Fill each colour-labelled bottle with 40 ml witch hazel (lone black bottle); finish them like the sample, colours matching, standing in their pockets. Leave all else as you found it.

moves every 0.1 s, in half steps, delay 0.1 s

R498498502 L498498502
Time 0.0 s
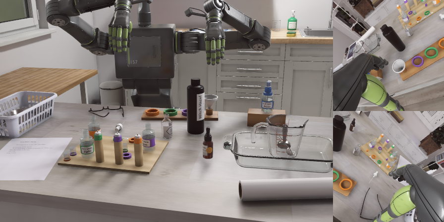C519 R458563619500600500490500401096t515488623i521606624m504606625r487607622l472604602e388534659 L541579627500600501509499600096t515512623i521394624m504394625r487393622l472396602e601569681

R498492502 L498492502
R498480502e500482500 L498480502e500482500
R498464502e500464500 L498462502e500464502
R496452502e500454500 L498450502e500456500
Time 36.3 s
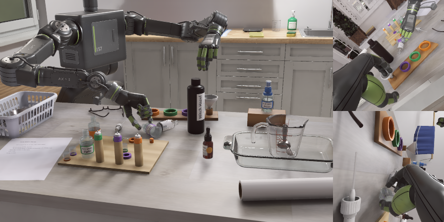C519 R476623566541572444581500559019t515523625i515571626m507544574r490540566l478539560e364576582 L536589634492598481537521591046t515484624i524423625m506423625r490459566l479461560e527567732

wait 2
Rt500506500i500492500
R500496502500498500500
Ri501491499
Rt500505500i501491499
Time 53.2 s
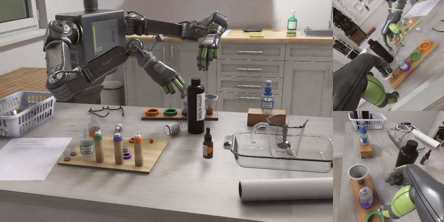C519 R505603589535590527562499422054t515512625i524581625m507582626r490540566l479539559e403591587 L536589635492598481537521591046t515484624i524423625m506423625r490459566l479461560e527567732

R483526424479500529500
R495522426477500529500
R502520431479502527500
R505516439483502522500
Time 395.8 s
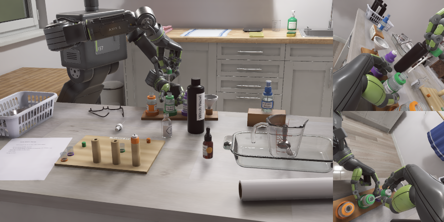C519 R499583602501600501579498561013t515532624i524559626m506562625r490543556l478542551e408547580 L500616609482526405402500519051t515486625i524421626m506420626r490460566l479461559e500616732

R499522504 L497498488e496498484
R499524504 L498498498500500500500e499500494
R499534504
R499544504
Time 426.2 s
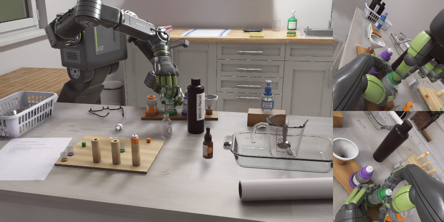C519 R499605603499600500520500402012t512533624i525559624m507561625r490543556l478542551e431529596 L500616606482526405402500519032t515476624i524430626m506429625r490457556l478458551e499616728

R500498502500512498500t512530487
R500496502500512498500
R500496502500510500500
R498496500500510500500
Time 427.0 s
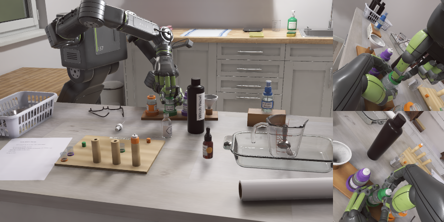C519 R499605603499600500505500400011t513533624i525559624m504560624r490543556l478542551e434530598 L500616606482526405402500519032t515476624i524430625m506428626r490457556l478458551e499616728

R498498502500498500500 L498498502500500500500
hold
Ri496486495 L498498502
hold
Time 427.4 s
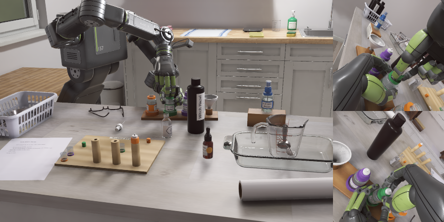C519 R499605603499600500505500400011t514533624i525560625m506560624r490543556l478542551e434529598 L500616606481526405402500519032t515476624i524430625m506428626r490457556l478458551e499616728

hold
hold
hold
hold
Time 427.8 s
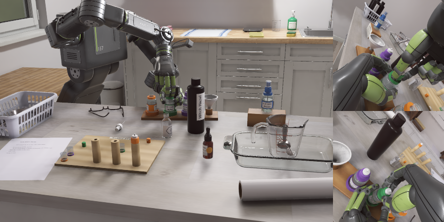C519 R499605603499600500505500400011t514534624i525561625m506560624r490543556l478542551e434529598 L500616606481526405402500519032t515476624i524430625m506428626r490457556l478458551e499616728

hold
hold
hold
hold
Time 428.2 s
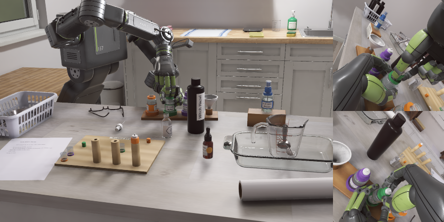C519 R499605603499600500505500400011t514534624i525561625m506560624r490543556l478542551e434529598 L500616606481526405402500519032t515476624i524430625m506428626r490457556l478458551e499616728

Lt501480495m500512496
Rt513529487i495485494
hold
hold
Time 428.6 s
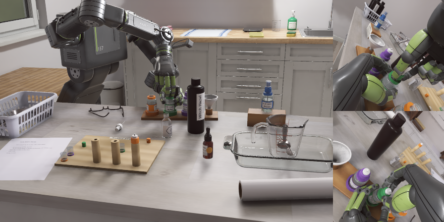C519 R499605603499600500505500400012t514533624i525561625m506560624r490543556l478542551e434529598 L500616606481526405402500519032t515476624i524430625m507428626r490457556l478458551e499616728

hold
hold
hold
hold
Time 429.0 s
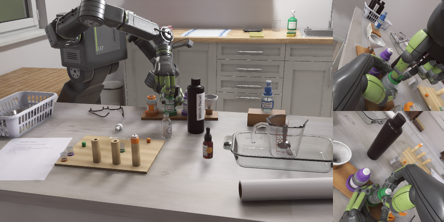C519 R499605603499600500505500400012t514533624i524561625m506560625r490543556l478542551e434529598 L500616606481526405402500520032t515476624i524430625m507428626r490457556l478458551e499616728

hold
hold
R500498500500490500500t509520493i498490497m500490496
R500498502500482500500t502505499i499498499m500498499
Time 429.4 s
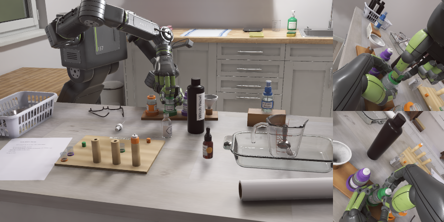C519 R499605603499600500505500400012t514533624i524561625m506560624r490543556l478542551e434529598 L500616606481526405402500520032t515476624i524430625m507428626r490457556l478458551e499616728

R498498500500488500500t500499500i500502500m500502500
R498498500500496500500t500497500i500504500m500504500
Rt501493499i500507500m500507500r500500501l500500501
Rt502488499i500512500m500513500r500500503l500499504
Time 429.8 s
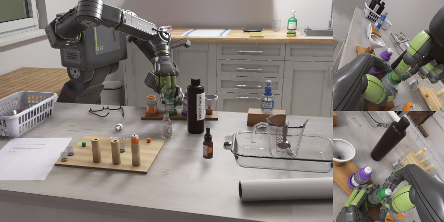C519 R499605603499600500514500401017t513530624i524563625m505562625r490543556l478542551e433529597 L500616606482526405402500519032t515476624i524430625m507428626r490457556l478458551e499616728

R500498502500498500500t502490500i500507500m501509500r500499503l501497504 Lt502479495
R498498502t501495500r500498507l500499504
R498492502t500500501l500500502
R498484502r500500504l501500502
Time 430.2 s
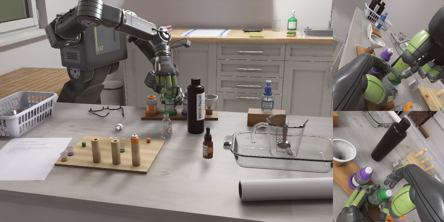C519 R500605603499600500515500401038t515520624i524573625m506573625r490541560l478539555e432529597 L500616606482526405402500519032t515477624i524431625m507429625r490457556l478458551e499616728

R498472502r500500502l501500502
R498464502r500500502
R498470502m500500501l500500502
R498480500
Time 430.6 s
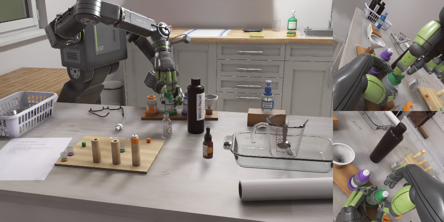C519 R500600603499600500515501401036t515521625i524572625m506573625r490541565l478540557e431526597 L500616606482526405402500519032t515477624i524431625m507429625r490457556l478458551e499616728

hold
R498496502l501500501
R498498502 Lt503478494
hold
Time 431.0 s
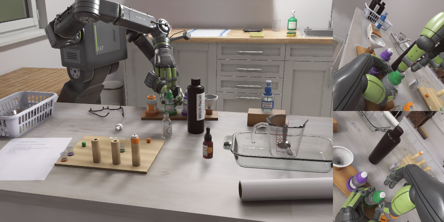C519 R499598603499600500515500401036t515521625i524572625m506573626r490541566l478539559e430525597 L500616606482526405402500519032t515477624i524431625m507429625r490457556l478458551e499616728

hold
hold
hold
hold
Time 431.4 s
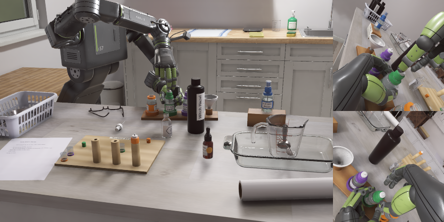C519 R499598603499600500515501401036t515521625i524572625m506573626r490541566l479539559e430525597 L500616606482526405402500519032t515477624i524431625m507429625r490457556l478458551e499616728

hold
hold
hold
hold
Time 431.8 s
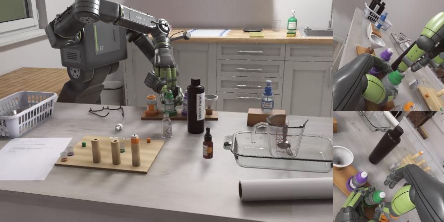C519 R499598603499600500515501401036t515521625i524572625m506573626r490541566l479539559e430525597 L500616606482526405402500519032t515477624i524431625m507429625r490457556l478458551e499616728

R491496495500498500500 Lt502486497i499508499m499508498
R480496484500494500500 L500498500t500497500i500502500m500502500
R459494465500486498500 Lt500502500i500499500m500498500
R443494448500480498500 Lt500503500i500497500m500496500
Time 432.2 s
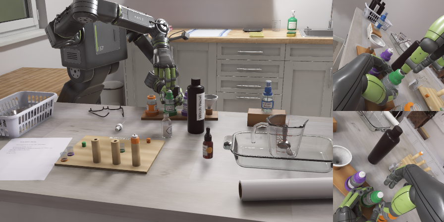C519 R498598602499600500516501401036t515521625i524572625m506573626r490541566l479539559e428525595 L500616606482526405402500519033t515477624i524430625m506429625r490457556l478458551e499616728

R432492438500478500500 Lt500506500i500493500m500493500r500500501l500500501
R425492433500476500500e388504457 L499498504t500508500i500490500m500493500r500500503l500501504
R423492431500474500500e381510464 L502498516500498500500t500506500i500494500r500501504l500501503
R423492433500472500500e375534467 L506498530t500502500r500502507l501502505
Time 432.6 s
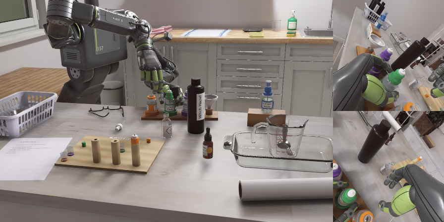C519 R486597590500600500531500405036t515521625i524572625m506573626r490541566l479539559e407526585 L500616605482526405402500519043t515482625i524425626m507424626r490457557l478458551e499616728

R423492431500474500500e372552473 L510498549l500500503
R423492429498474500500 L511494561r500500503l500500503
R423490431498474500500 L510472547r500500502l500500502
R423490431500474500500 L505452528r500500502e526478515
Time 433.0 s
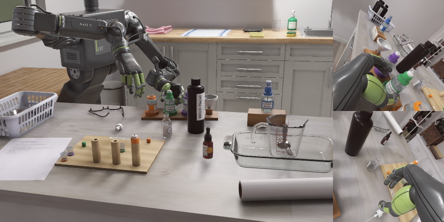C519 R467596573500600500552500414036t515521625i524572625m506573626r490541566l479539559e379535580 L502616615483526405402500518050t515486625i524421625m507420625r490459564l478460557e501616737

R423492429500474500500 L501452512m500501500
R425494429500474500500 L500462504l501500501
R423492429500472500500 L500450500500502500500
R423490431498472502500 L500432498e526470481
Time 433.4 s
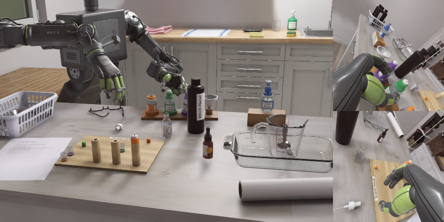C519 R450594557501600501567500426036t515521625i524572625m506573626r490541566l479539559e357546584 L502607618483526405402500518050t515486625i524421625m507421625r490459566l478460558e505613738

R423490431498474502500 L498422498500502500500l500501501e529464474
R425490431498474500500 L498420498e527464471
R423492431500472500500 L498436498500502500500e519472475
R421492429500472500500 L500458498e512480482
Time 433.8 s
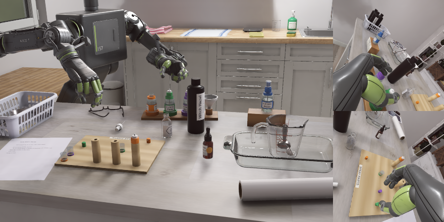C519 R433593541500600500581500441036t515521625i524572625m506573626r490541566l479539559e346555589 L502591617481526405402500519050t515486625i524421625m507421625r490459566l478461559e511606734

R423492429498472500500 L500480500e505490491
R425490433498474500500
R432490440498476502500
R441494447498478502500 L500498504
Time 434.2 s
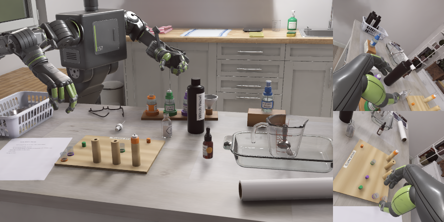C519 R416592525501600501591499458036t515521625i524572625m506573626r490541566l479539559e345555589 L502586616481526405402500520050t515486625i524421625m507421625r490459566l478461560e512603731

R457494461498484500500
R473494477498490500500
R487496492
hold
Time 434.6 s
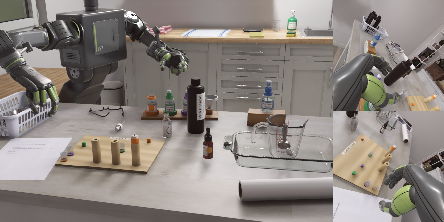C519 R406591516501600500595499470036t515521625i524572625m506573626r490541566l479539559e349552587 L502586616481526405402500520050t515486625i524421625m507421625r490459566l478461560e512603732

hold
hold
hold
hold
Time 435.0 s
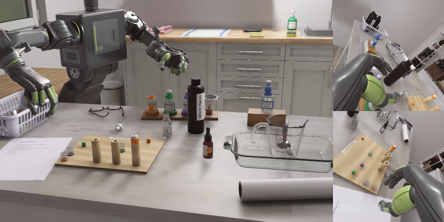C519 R405591516501600500595499470036t515521625i524572625m506573626r490541566l479539559e349552587 L502586616481526405402500520050t515486625i524421625m507421625r490459566l478461560e512603732

R499496504
hold
hold
R500496504
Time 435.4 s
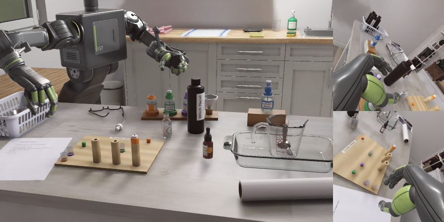C519 R405591516501600500595499470036t515521625i524572625m506573626r490541566l479539559e349552587 L502586616481526405402500520050t515486625i524421625m507421625r490459566l478461560e512603732

hold
hold
hold
hold
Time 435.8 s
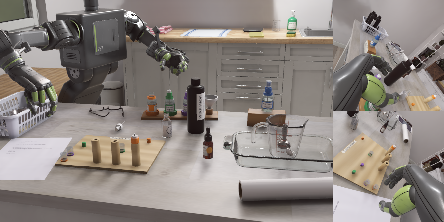C519 R405591516501600500595499470036t515521625i524572625m506573626r490541566l479539559e349552587 L502586616481526405402500520050t515486625i524421625m507421625r490459566l478461560e512603732

hold
B502501500
B509503500
B520507500
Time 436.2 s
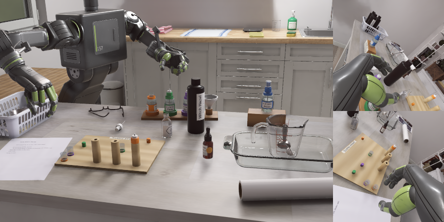C519 R405591516501600500595499470036t515521625i524572625m506573626r490541566l479539559e350552587 L502586616481526405402500520050t515486625i524421625m507421625r490459566l478461560e513603731

B530511500
B539514500
B546517500
B552519500
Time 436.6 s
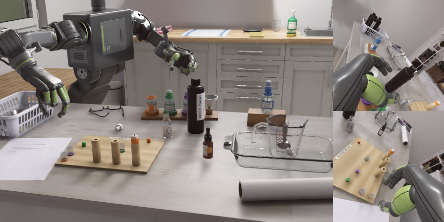C519 R417591512501600500595499470036t515521625i524572625m506573626r490541566l479539559e362552583 L514586613481526405402500520050t515486625i524421625m507421625r490459566l478461560e525603728

B555520499
B556520499
B555519500
B553519500
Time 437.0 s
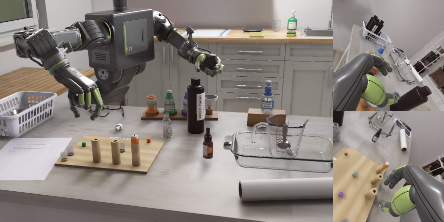C519 R442591506501600500595499470036t515521625i524572625m506573626r490541566l479539559e386552577 L539586606481526405402500520050t515486625i524421625m507421625r490459566l478461560e549603721

B549518500
B542515500
R495494507500500500500 B535512500
B526509500
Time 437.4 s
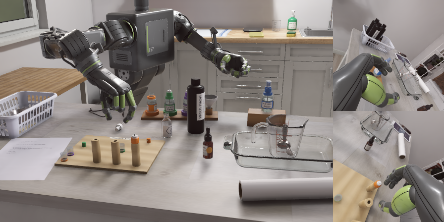C519 R464591499500600500595500470036t515521625i524572625m506573626r490541566l479539559e408552571 L561586600481526405402500520050t515486625i524421625m507421625r490459566l478461560e571603715

B516506500
hold
hold
hold
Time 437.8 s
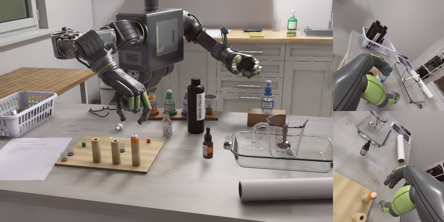C519 R472591497500600500595500470036t515521625i524572625m506573626r490541566l479539559e415552569 L569586598481526406402500520050t515486625i524421625m507421625r490459566l478461560e579603713

hold
hold
hold
R502498504
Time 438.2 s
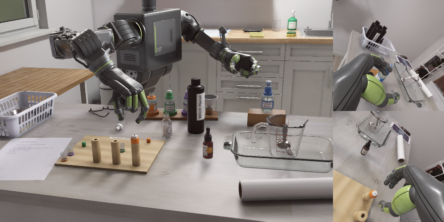C519 R471591497501600500595500470036t515521625i524572625m506573626r490541566l479539559e416552568 L568586598481526405402500520050t515486625i524421625m507421625r490459566l478461560e579603713

hold
hold
hold
hold
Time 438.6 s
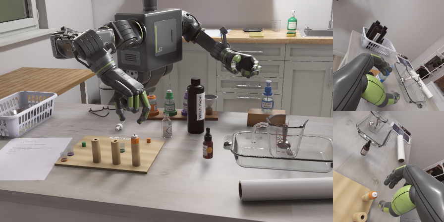C519 R471591497500600500595500470036t515521625i524572625m506573626r490541566l479539559e416552568 L568586598481526405402500520050t515486625i524421625m507421625r490459566l478461560e579603713

hold
hold
hold
hold
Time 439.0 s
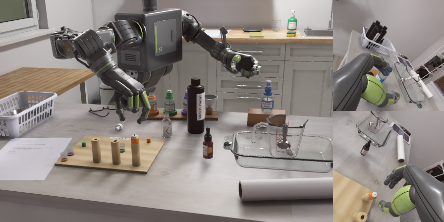C519 R472591497500600500595500470036t515521625i524572625m506573626r490541566l479539559e416552568 L569586598481526405402500520050t515486625i524421625m507421625r490459566l478461560e579603713

hold
hold
R500504504
R500512504
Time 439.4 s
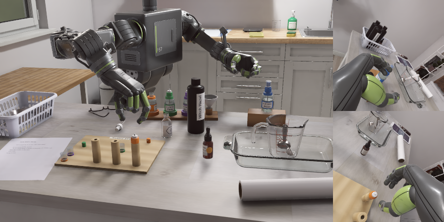C519 R471591497500600500595500470036t515521625i524572625m506573626r490541566l479539559e416552568 L568586598481526405402500520050t515486625i524421625m507421625r490459566l478461560e579603713

R500522504
R502528504
R500524504
R500516504
